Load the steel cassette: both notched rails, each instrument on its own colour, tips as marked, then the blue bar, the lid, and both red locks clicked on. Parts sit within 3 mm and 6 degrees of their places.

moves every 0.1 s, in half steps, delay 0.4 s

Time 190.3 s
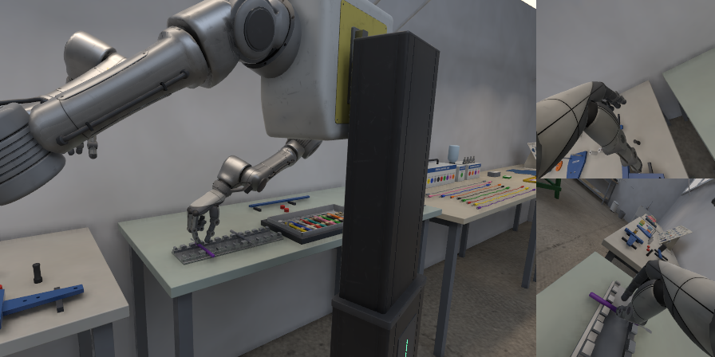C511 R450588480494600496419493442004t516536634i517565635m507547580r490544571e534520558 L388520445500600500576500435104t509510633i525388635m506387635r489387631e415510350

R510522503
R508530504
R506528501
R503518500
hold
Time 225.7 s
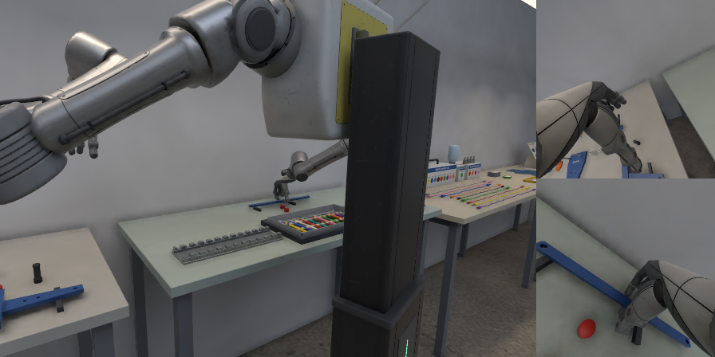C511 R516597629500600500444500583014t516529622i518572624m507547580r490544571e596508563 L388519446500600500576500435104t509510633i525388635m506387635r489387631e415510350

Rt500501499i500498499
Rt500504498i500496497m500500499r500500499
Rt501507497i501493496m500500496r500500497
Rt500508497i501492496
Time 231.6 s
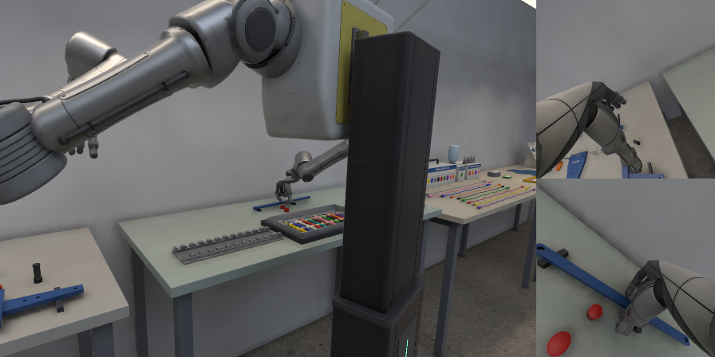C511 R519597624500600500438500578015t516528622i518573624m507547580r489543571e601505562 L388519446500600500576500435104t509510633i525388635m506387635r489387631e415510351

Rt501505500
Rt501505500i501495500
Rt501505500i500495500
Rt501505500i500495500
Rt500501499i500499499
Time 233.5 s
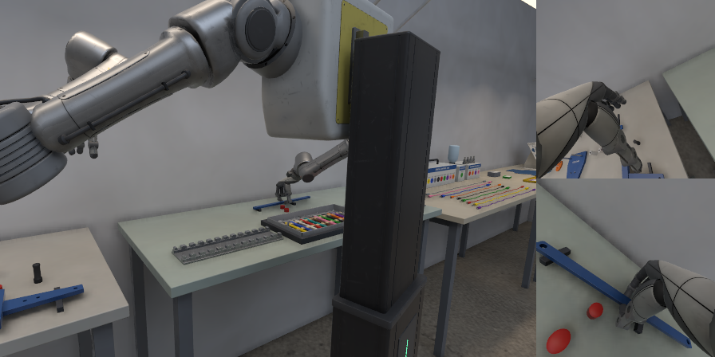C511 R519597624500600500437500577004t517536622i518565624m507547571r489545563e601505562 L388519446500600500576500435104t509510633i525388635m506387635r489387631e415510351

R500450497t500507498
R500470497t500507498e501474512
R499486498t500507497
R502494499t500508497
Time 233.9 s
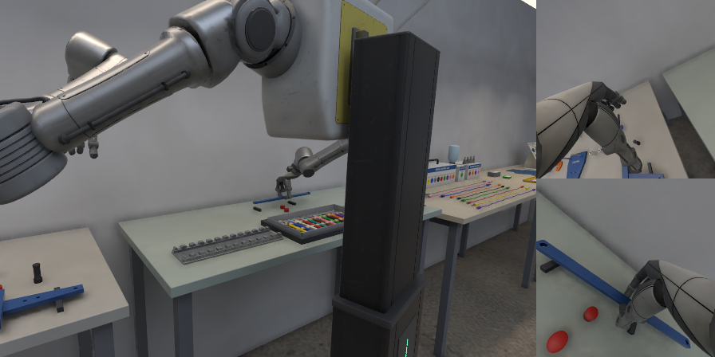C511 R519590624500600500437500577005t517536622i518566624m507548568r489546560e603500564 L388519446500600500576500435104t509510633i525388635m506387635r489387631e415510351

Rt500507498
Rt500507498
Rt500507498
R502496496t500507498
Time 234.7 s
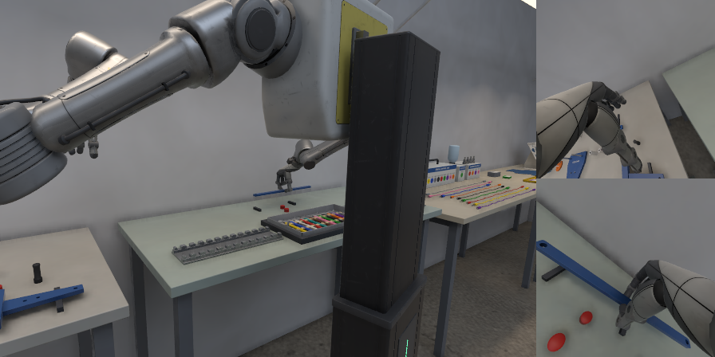C511 R519583624500600500437500577005t517536622i518565624m507549568r489546560e605494565 L388519446500600500576500435104t509510633i525388635m506387635r489387631e415510351

R544496407496502498500t499507498
R544498401496502498500t499507498
R544498401496502498500t499507498
R543500400496504498500t499507497e546482468
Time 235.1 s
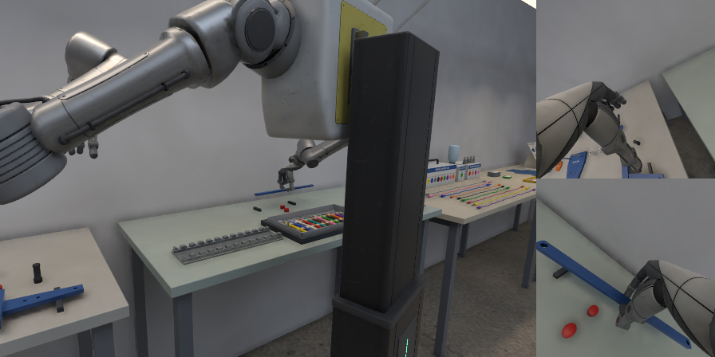C511 R522581617501600499437501578005t517536622i518566624m507549568r489546560e609492564 L388520446500600500576500435104t509510633i525388635m506387635r489387631e415510351

R543498400495504497500t499507497e542482469
R546498400t499507498e540486466
R546500400496502498500t499507498e543490461
R544500401496502498500t499507498e540488463
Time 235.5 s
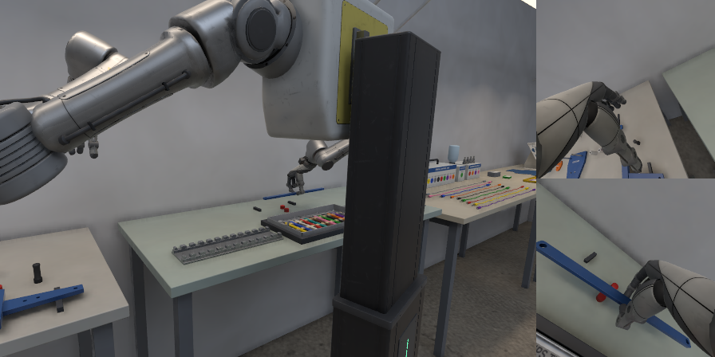C511 R531581597502600497439503579005t517536622i518565624m507549568r489546560e621490557 L388519446500600500576500435104t509510633i525388635m506387635r489387631e415510351

R544498401495502497500t499508498
R544498404495502497500t499508498
R541506409496502498500t499508497
R535514422496502498500t499508497
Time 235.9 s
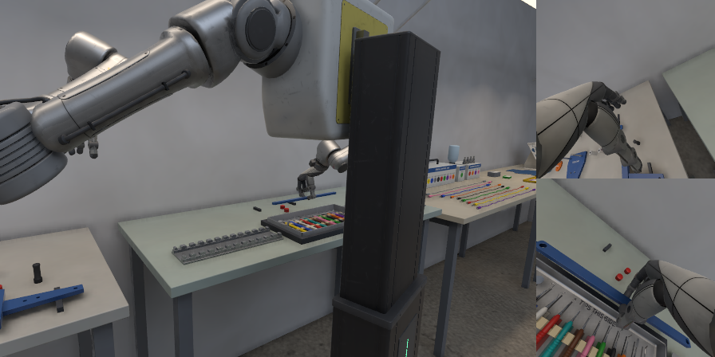C511 R541581577503600495441506580005t517536622i518565624m507549568r489546560e630486549 L388520446500600500576500435104t509510633i525388635m506387635r489387631e415510351

R523522449t499507497
R510524477t499507498
R503518495t499507498
R502508499t499507498
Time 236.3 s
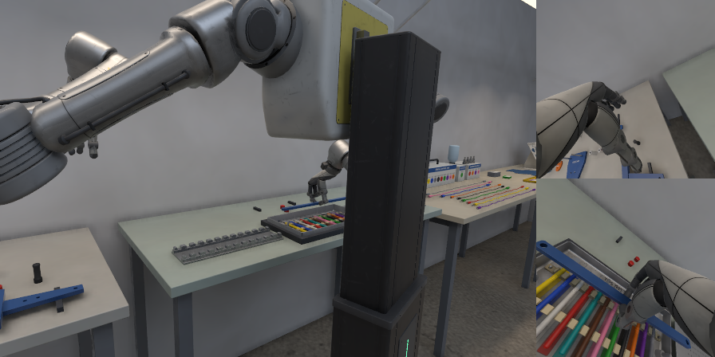C511 R550582558505600493442509581005t517536622i518565624m507549568r489546560e638485540 L388520446500600500576500435104t509510633i525388635m506387635r489387631e415510351

Rt499508497
Rt499508497
Rt499507497
Rt499507498
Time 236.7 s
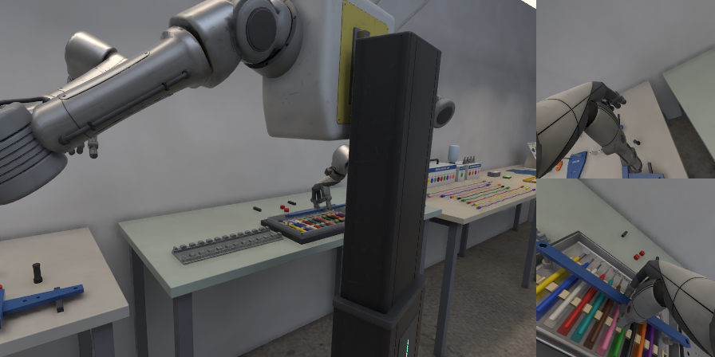C511 R552586554506599492442510581005t517536622i518565624m507549568r489546560e641489535 L388520446500600500576500435104t509510633i525388635m506387635r489387631e415510351

Rt499507498
Rt499507498
Rt499507497
R500500500t499507497i502492496
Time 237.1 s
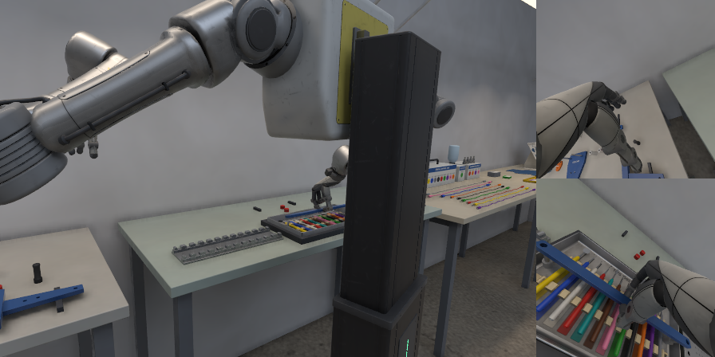C511 R552586554506599492442510581005t517536622i518565624m507549568r489546560e641490535 L388519446500600500576500435104t509510633i525388635m506387635r489387631e415510351

Rt499507498
Rt499507498
Rt499508498
Rt499508498
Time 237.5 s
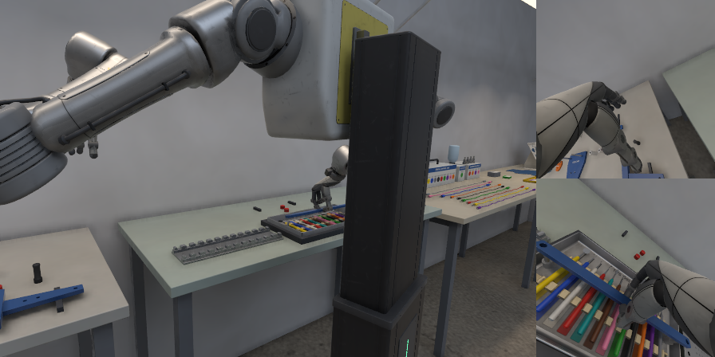C511 R552586554506599491442510581005t517536622i518565624m507549568r489546560e641490535 L388520446500600500576500435104t509510633i525388635m506387635r489387631e415510351

R500498497504502502500t499508498
R502500496509502505500t499508497e507514479
R502504496515502506500t499508497
R503506495515502506500t499508497
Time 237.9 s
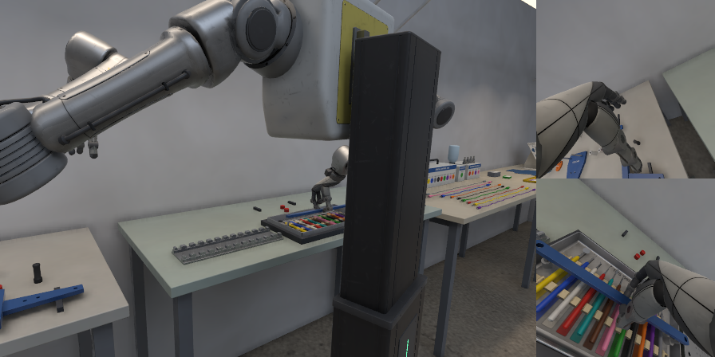C511 R552586554506599491442510581005t517536622i519565623m507549568r489546560e640490535 L388519446500600500576500435104t509510633i525388635m506387635r489387631e415510351

R502508496512502506500t499508498
R503508498t499508498i501493497
R502510499t499508498
R500512500t499508497
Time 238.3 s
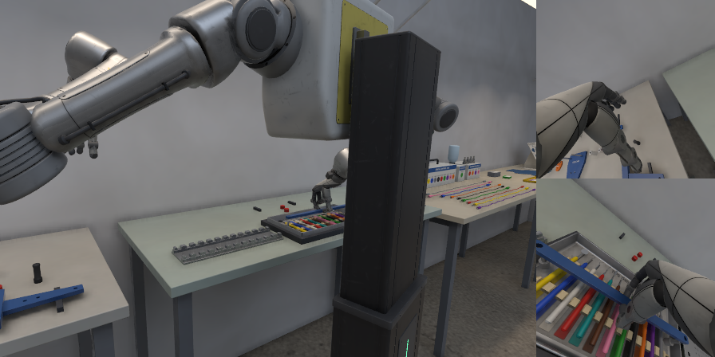C511 R552587554502600499443503582005t517536622i519565623m507549568r489546560e642492531 L388519446500600500576500435104t509510633i525388635m506387635r489387631e415510351

R502514499t499508497
R502520499t499508498
R502524499t499508498
R502524499t499507498
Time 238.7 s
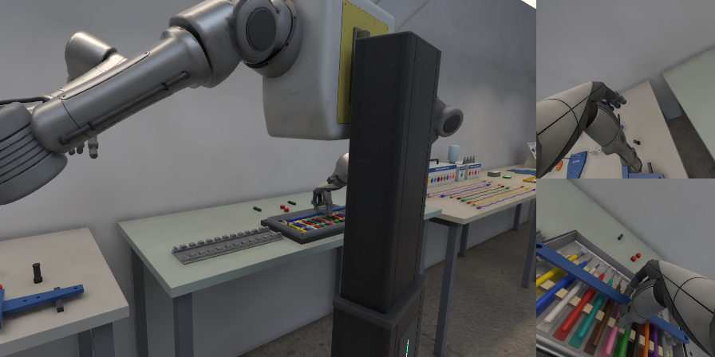C511 R552589554500600502444498583005t517536622i519565623m507549568r489546560e643497526 L388519446500600500576500435104t509510633i525388635m506387635r489387631e415510351

R502516499t500505499i500497499
Rt500503500i500497500
R502498496t500503500
Rt500504499i500496499
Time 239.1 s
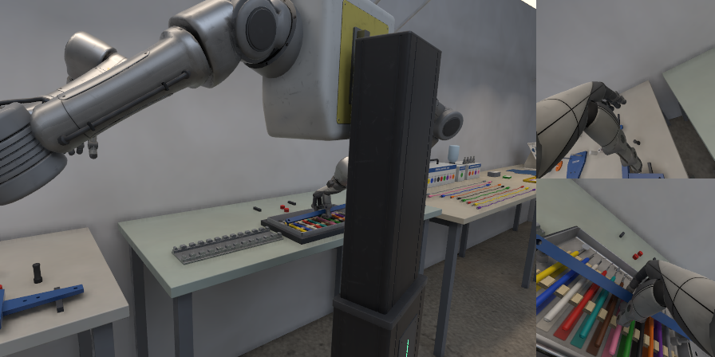C511 R552593554500600502444498583000t518542620i520560621m507549568r489546560e642499525 L388520446500600500576500435104t509510633i525388635m506387635r489387631e415510351

Rt500505499i501495499
R500498500t500504499
Rt500504499
R500498500t500505499i500495498
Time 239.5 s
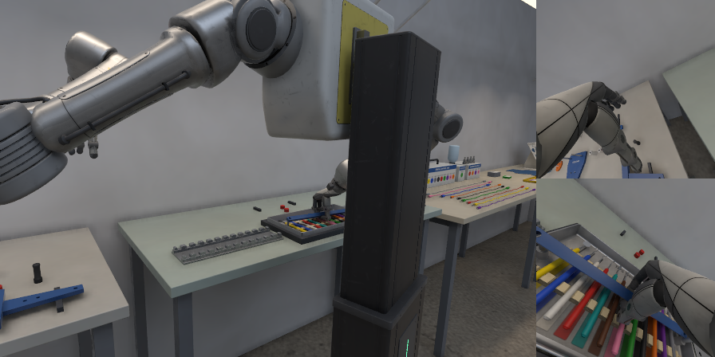C511 R552595554500600502444498583000t519543621i520559622m507549567r489546560e642501524 L388519446500600500576500435104t509510633i525388635m506387635r489387631e415510351

R500498500500502500500t500505499
R500498503t500505499i501495498
R498498501500504500500t500505499i501495498
R498498501t500505498i501494497
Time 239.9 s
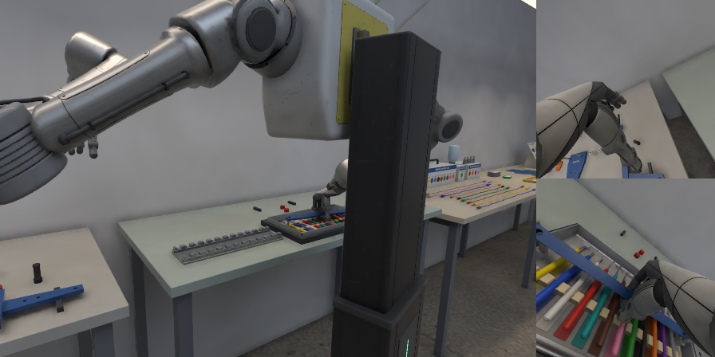C511 R552595554500600502444498583000t519545621i520557622m507549567r489546560e642501524 L388520446500600500576500435104t509510633i525388635m506387635r489387631e415510351

R498498501t500505498
R500498503500502500500t500505498i501494497
Rt500505498
R502498499500502500500
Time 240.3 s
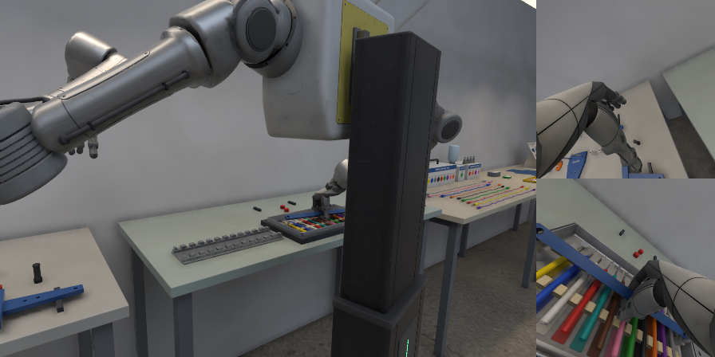C511 R551595555501600502445499584000t519547621i520556623m507549567r489546560e642502524 L388519446500600500576500435104t509510633i525388635m506387635r489387631e415510351

R503496495499502498500
R505496493496502495500
R507496492496502495500
R508498494495502494500e496490518
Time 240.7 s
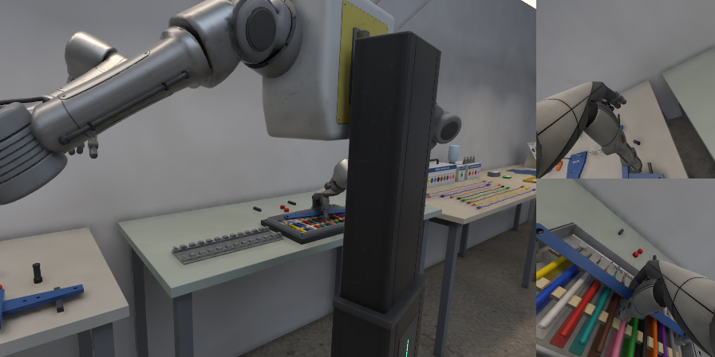C511 R551595555501600502446499584000t519547621i520556623m507549567r489546560e641502524 L388519446500600500576500435104t509510633i525388635m506387635r489387631e415510351

R508496491495500494500e495488519
R507496492495500494500e495490517
R507496492496502495500e497492512
R507496492496502495500t500505498i501494497e497492512
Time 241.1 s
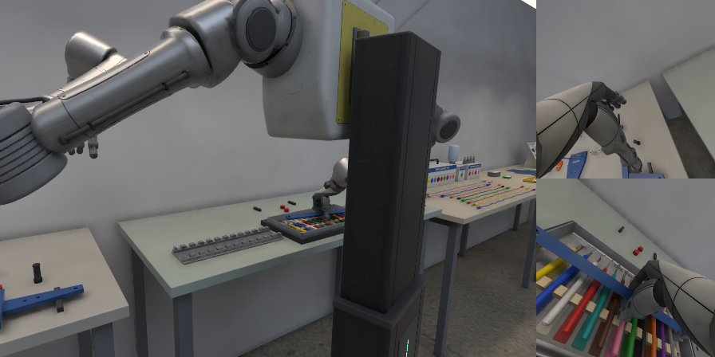C511 R552594554504600500448502585000t519547621i520556623m507549567r489546560e641501525 L388520446500600500576500435104t509510633i525388635m506387635r489387631e415510351

R508496494495502494500t500506498e497492512
R508496494493500495500t500506498
R507498492495500497500t500506498
R505498493498502497500t500506498i501493497
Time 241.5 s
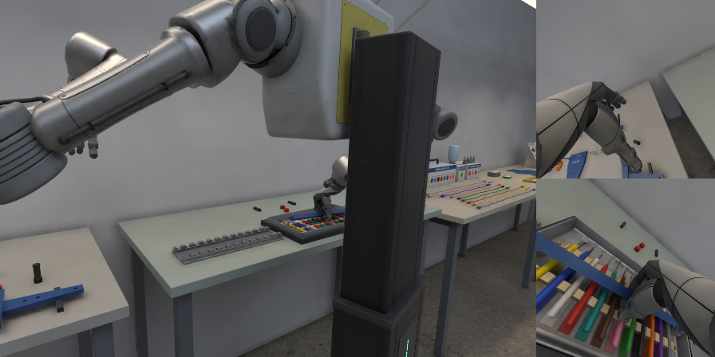C511 R554594553508600496449507585000t519547621i520556623m507549567r489546560e640499528 L388520446500600500576500435104t509510633i525388635m506387635r489387631e415510351

Rt500506498
R503498498499500498500t500506497
Rt500507497i502493496
Rt500507497
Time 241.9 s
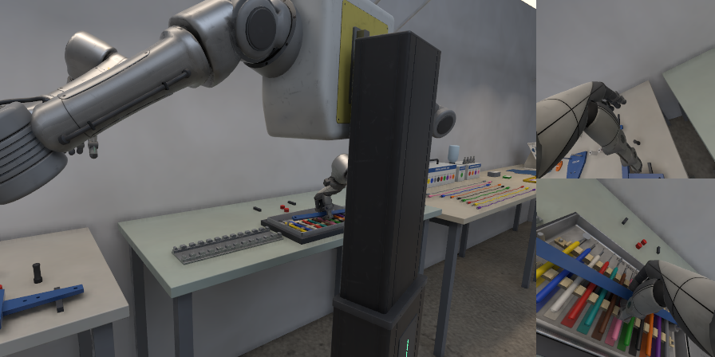C511 R555594551511599493449512585000t519547622i520556623m507549567r489546560e640498530 L388520446500600500576500435104t509510633i525388635m506387635r489387631e415510351

Rt500507497 Lm500501500
Rt500507497 Li497500500m499516499r500509501
Rt500507497 Li494500500m498543486r499540495
Rt500507497 Li493500500m500558462r500566467
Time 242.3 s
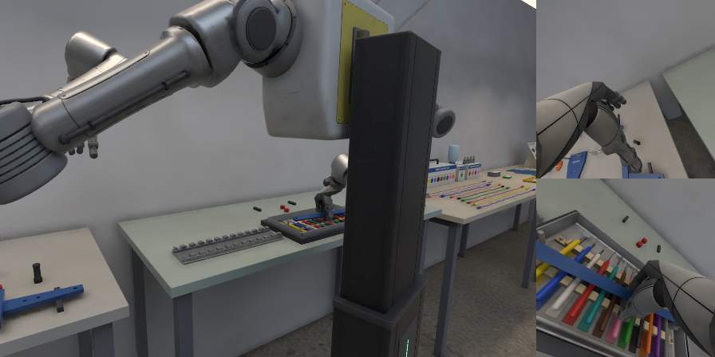C511 R555594551512599492449513585000t519547622i520555623m507549567r489546560e640498531 L388519446500600500576500435104t509510633i525388635m506387635r489387631e415510351

Rt500507497 Li495500500m501544450r500555446
Rt500507497 Li497500500m502520462r502525452
Rt501506497 Lr501503474
Ri500495496 Lm500501495r501500491
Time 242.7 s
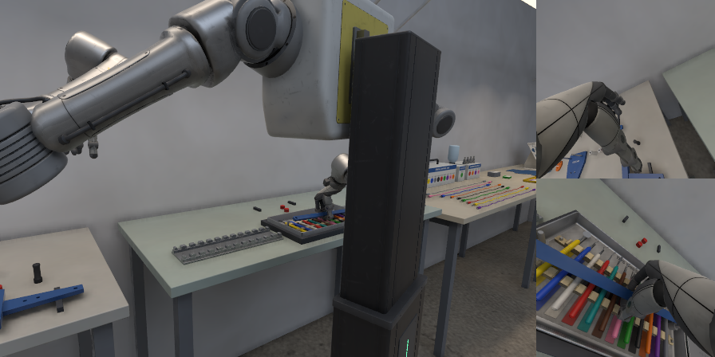C511 R555594551512599492449513585000t519547622i521555623m507549567r489546560e640498531 L388519446500600500576500435090t509510633i520388635m505421627r488416630e415510351

Rt501505497 Lr500500496
Ri500495497 L505504503t500499500i499500500m500500499
L513512513503500500500i500499500
Rt501506498i501494497 L528528529506502501500t501496501i500503501
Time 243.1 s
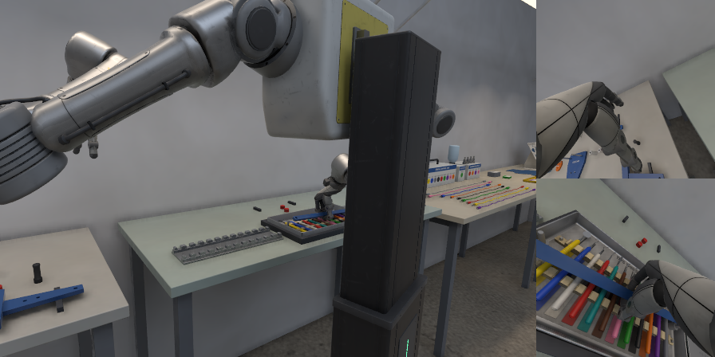C511 R555594551512599492449513585000t519547622i521555623m507549567r489546560e639498531 L388519446500600500576500435073t509510633i516389635m506453581r489456574e415510351

L543546548507502499500t500490502i500509502m500500499r500500499
L554558562510502500500t500497500i500501500m501500500
L559562571512502499500t500497500i500501500
Rt501507497i500493496 L561564571512504499500t500499499i500502499m500500501
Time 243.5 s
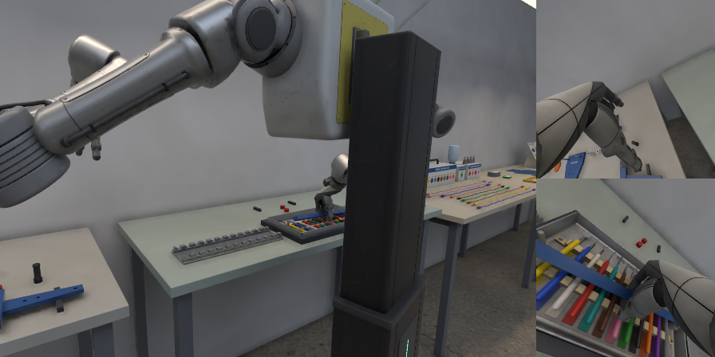C511 R555594551512599492449513585000t519546621i521555623m507549567r489546560e640498531 L389521448500600501576501435071t509509633i516389635m506453580r489457572e415511352

Rt501507497 L560564570512504499500t500497500
R500496497t501507497 L560564567512504499500t501496500i500506500
Rt500507497 L565562566512502499500t501496500i500504500
Rt500507497 L571560564512502499500t501493500i500505500
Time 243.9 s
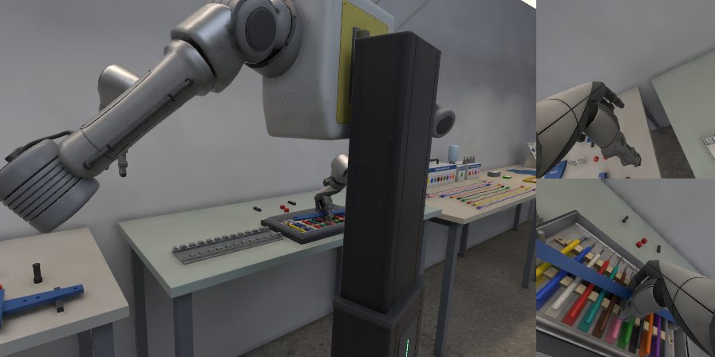C511 R555594551512599492449513585000t519547622i521555623m507549567r489546560e639498531 L400533462501600508575504434064t510503634i516394636m507453580r489457571e420523360

Rt500507497 L574556561513504500500t501496500i500504500
Rt500507497 L580550559513504500500t501496500i500504500
Rt500507497 L586546554513504497500t501496500i500504500
Rt500507497 L591540551513504497500t501496500i500504500e562538527
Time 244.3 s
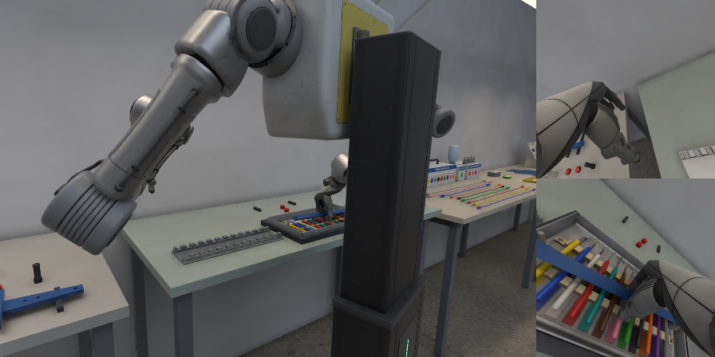C511 R555594551512599492449513585000t519547622i520555623m507549567r489546560e640498531 L413547477502599515574509433055t511498634i516401636m507453581r489457571e429535370

Rt500507497 L594536545513506497500t501496500i500504500e563532524
Rt500507497 L599530542513506497500t501496500i500504500e566530522
Rt500507497 L603524536512506499500t501496500i500505500e572528520
Rt500507497 L606520531512504499500i500505500e572524517
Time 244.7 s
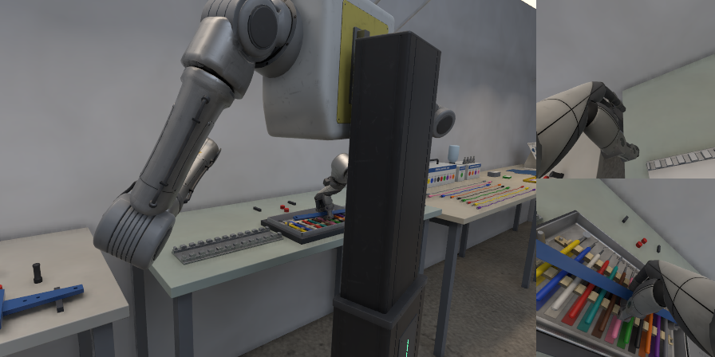C511 R555594551512599492449513585000t519547622i520555623m507549567r489546560e640498531 L429557490503597523572514432046t512492634i516406636m507453581r489457571e442546379

Rt500507497 L609516529513504497500t500497500i500505500e572520514
Rt500507497 L609512526513506497500t500497500i500505500
Rt500507497 L608510524510506497500i500504500
Rt500507497 L608510524510506497500t501495500i500504500
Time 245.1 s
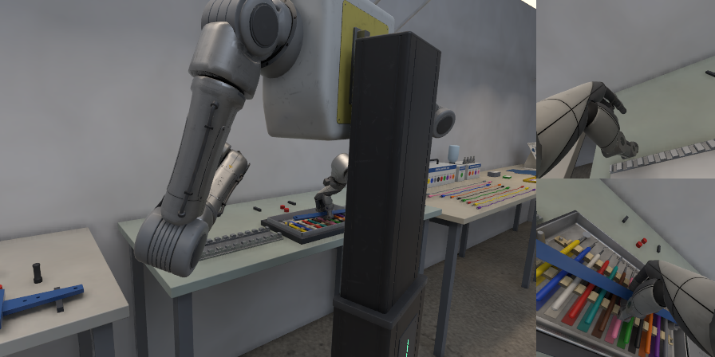C511 R555594551512599492449513585000t519547622i520555623m507549567r489546560e640498531 L450563499504595531569519431039t512488634i516412636m507453581r489457571e456552384

Rt500507497 L608510524512506496500t500498500e566508512
Rt500507497 L610510523513506497500t500497500i500503500e560504511
Rt500507497 L610508523512506499500t501497500e560502514
Rt500507497 L610508523510506497500t501496500i500503500e561500516
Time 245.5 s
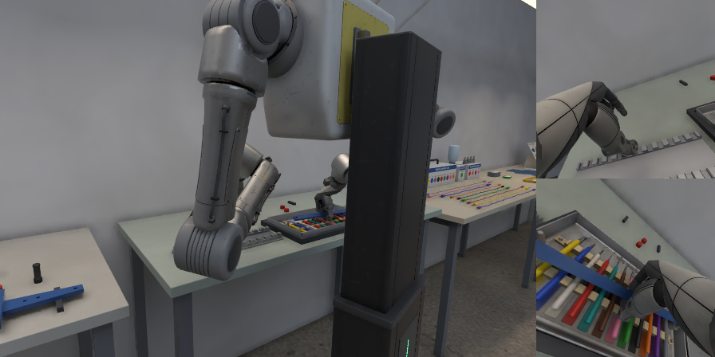C511 R555594551512599492449513585000t519547622i520555623m507549567r489546560e639498531 L473566506507592538567524430033t513485634i516418636m507453581r489457571e471556387

Rt500507497 L608510524512506496500t501496500e559500517
Rt500507497 L608512524512506496500t501496500i500503500e555498518
Rt500507497 L607512525510508497500t501496500e552496520
Rt500507497 L592518527509506498500t500496500i500506499m500500499e541494526
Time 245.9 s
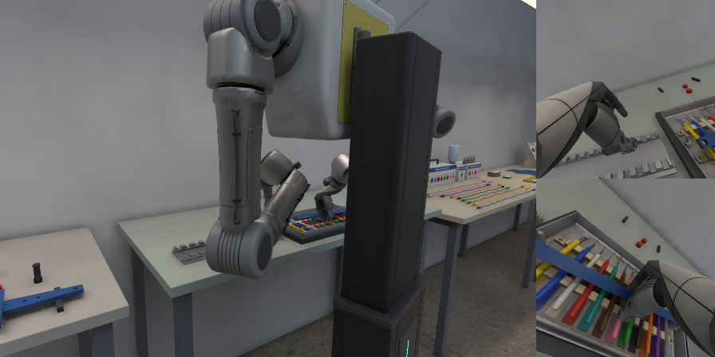C511 R555594551512599492449513585000t519547622i520555623m507549567r489546560e639498531 L495567512509589545565529430028t513480634i516420636m507453581r489457571e485557390

Rt500507497 L572530527506504498500t501485497i502517496m500500497r500500498e510498538
Rt500507497 L548536526t500499500i499500500m500500499r500500501e478502546
Rt500507497 L527530522503502498500m500500501r500500501e463502547
Rt500507497 L510522513e464500536
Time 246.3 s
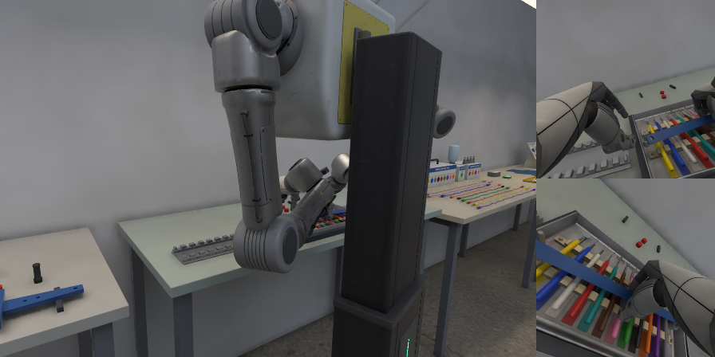C511 R555594551512599492449513585000t519547622i520555623m507549567r489546560e639498531 L518570518513585551562533429021t514476634i517423636m507453581r489457571e497556394

Rt500507497 L504512505i500497500e471500525
Rt500507497 Li500499500e482500516
R500498497t500507497
Rt500507497
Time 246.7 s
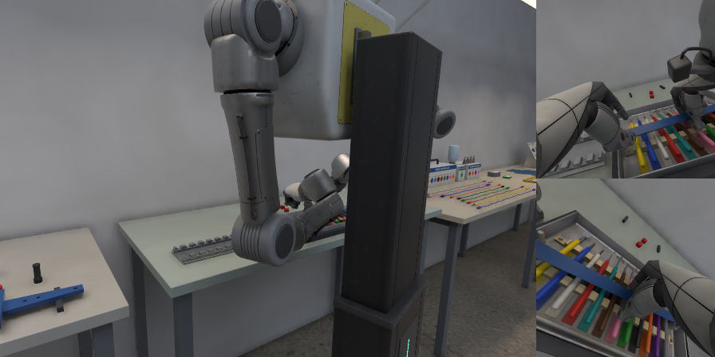C511 R555594551512599492449513585000t519547622i520555623m507549567r489546560e639498531 L527577524514584553562534429017t515473634i516426635m507453580r489457571e495556402

Rt500507497
Rt500507497
Rt500507497
Rt500507497 L498498497
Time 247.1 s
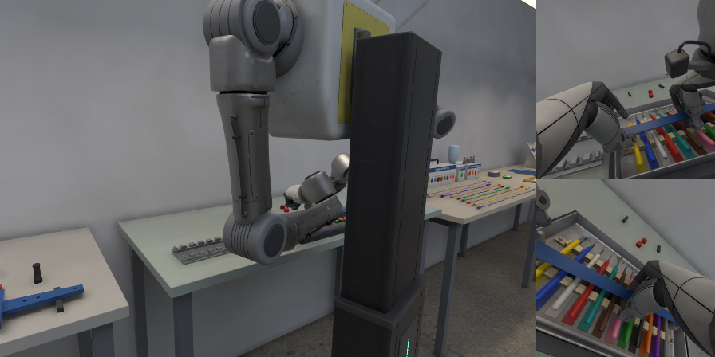C511 R555594551512599492449513585000t519547622i520555623m507549567r489546560e639498531 L528578524514584553562534429019t515474634i516424635m507453580r489457571e491556405

Rt500507497 L496498495
Rt500507497
Rt500507497 L499498496
Rt500507497
Rt500507497
Rt500507497
Rt500507497 L501504502e495498509
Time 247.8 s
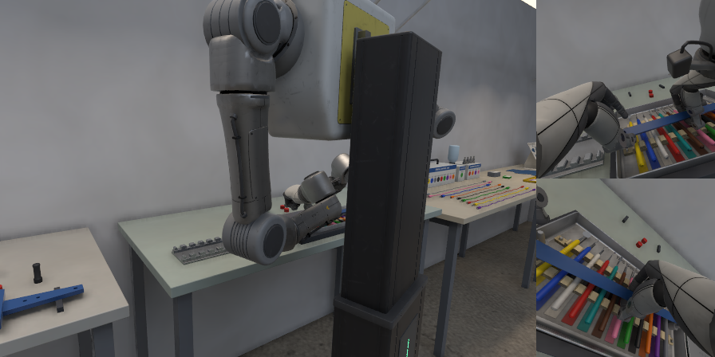C511 R555594551512599492449513585000t519547622i520555623m507549567r489546560e639498531 L527578524514584553562534429019t515474634i516424635m507453580r489457571e491556405

Rt500507497 L504510505e488498517
Rt500507497 L506514508501500502500e486498524
Rt500507497 L509516511504500502500e487498526
Rt500507497 L509518511e485496527
Rt500507497 L507518509e485496527
Rt500507497 L502514509e485496527
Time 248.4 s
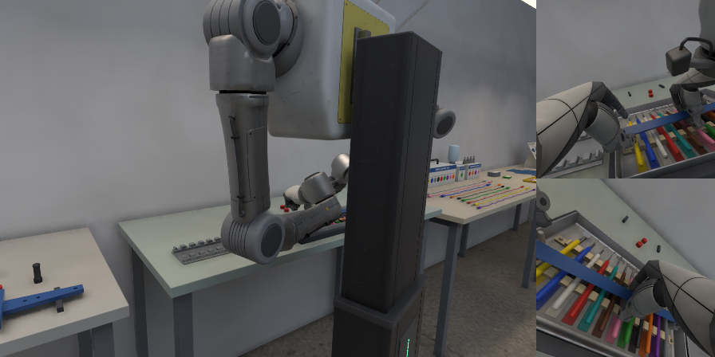C511 R555594551512599492449513585000t519547622i520555623m507549567r489546560e639498531 L528579525514584553562534429019t515474634i516424635m507453580r489457571e490556406

Rt500507497 L502512506e487496523
Rt500507497 L501508504e486496521
Rt500507497 L501504502e486496518
Rt500507497 Le490496513
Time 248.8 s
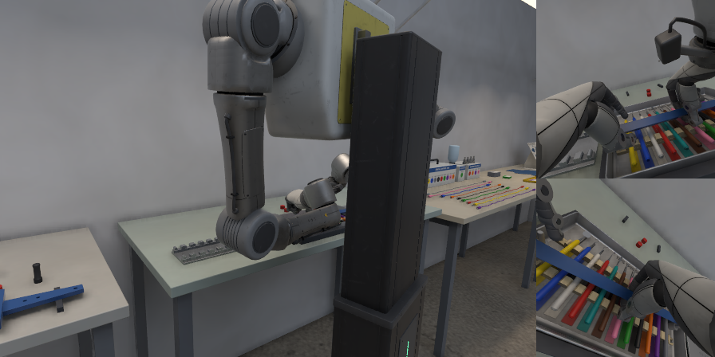C511 R555594551512599492449513585000t519547622i520555623m507549567r489546560e639498531 L529583527513583554561536430019t515474634i516424635m507453580r489457571e486556411

Rt500507497
Rt500507497
Rt500507497
Rt500507497
